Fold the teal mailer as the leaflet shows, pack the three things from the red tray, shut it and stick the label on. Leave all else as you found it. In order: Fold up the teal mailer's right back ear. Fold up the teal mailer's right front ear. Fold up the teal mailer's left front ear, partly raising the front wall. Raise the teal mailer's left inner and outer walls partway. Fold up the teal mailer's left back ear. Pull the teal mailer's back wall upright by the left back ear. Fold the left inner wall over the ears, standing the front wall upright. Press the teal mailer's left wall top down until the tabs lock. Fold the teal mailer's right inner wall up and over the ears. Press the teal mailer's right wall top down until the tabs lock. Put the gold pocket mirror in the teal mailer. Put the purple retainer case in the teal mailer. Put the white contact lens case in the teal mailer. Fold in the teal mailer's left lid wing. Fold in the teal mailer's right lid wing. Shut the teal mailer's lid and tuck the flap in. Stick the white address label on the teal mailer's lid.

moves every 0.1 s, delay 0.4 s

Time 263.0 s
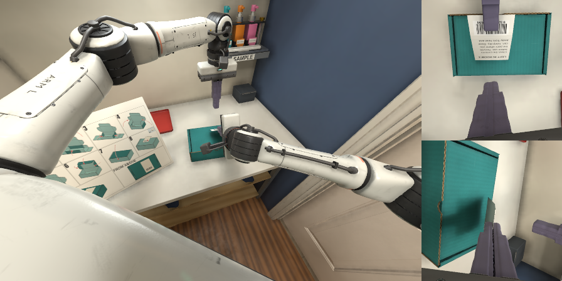C549 R508601355486558580490418557000e586561271 L504591378500600500405500470000e450525326 E521549

R501500500
hold
hold
hold
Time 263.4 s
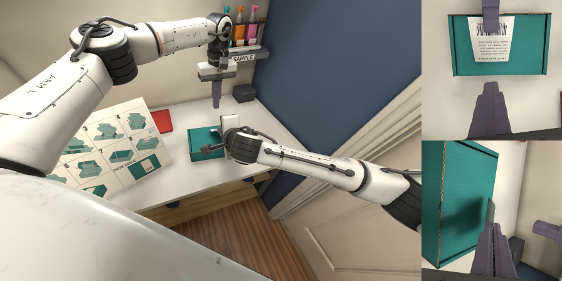C549 R508601355486557581490418556000e587561271 L504591378500600500405500470000e450525326 E521549

R500513500e498518494 L501514497
R500526500e495534488 L501529494
R500529500e494535486 L501535494
R500525500e494528487 L501533494
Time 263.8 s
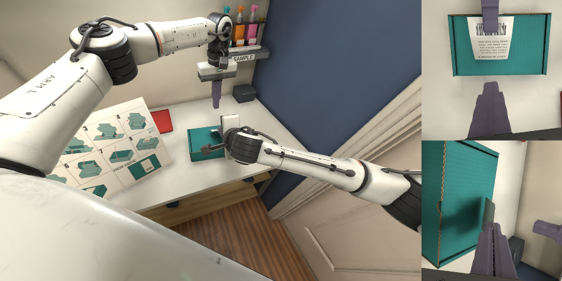C549 R508601355486557581490418556000e587561271 L504591378500600500405500470000e450525326 E521549

R500519499e495521489 L501533493
R500514500e496516491 L501533493
R500509500e497512493 L501530495
R500506500e497509495 L501525496
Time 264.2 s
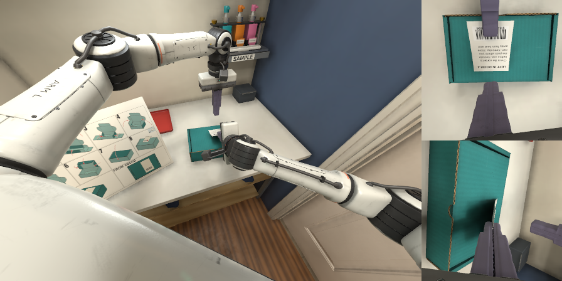C549 R508611355486558581490418557000e584574265 L505602376500600500405500470000e448530327 E521549

L501521497
L501517499
L500509500
hold
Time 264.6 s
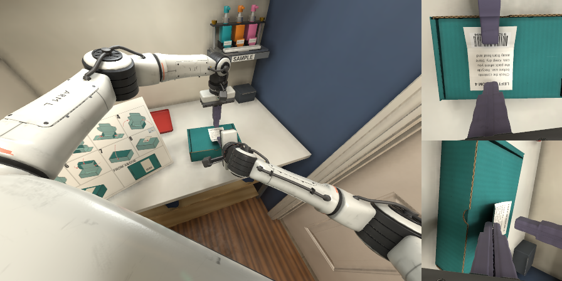C549 R508617355486557581489418556000e583580262 L505616373500600500405500470000e447537327 E521549

hold
hold
R500501500500500500513
hold
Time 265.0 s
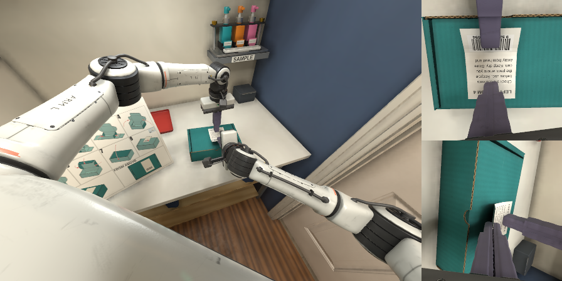C549 R509617356486557581490418556000e583580263 L505620373500600500405500470000e447538328 E521549

hold
R500501500499500500500
hold
hold
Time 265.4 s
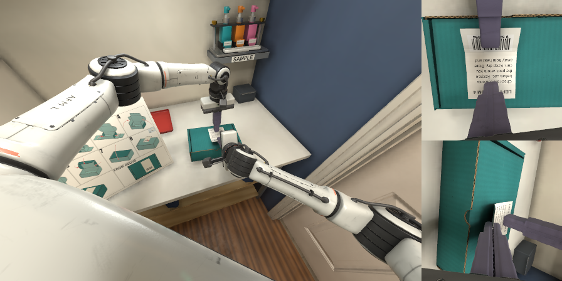C549 R509617355486557581490418556000e583581262 L505620373500600500405500470000e447538328 E521549

R500500502
R500498503
R500496502e497505497
R502492490e501511490
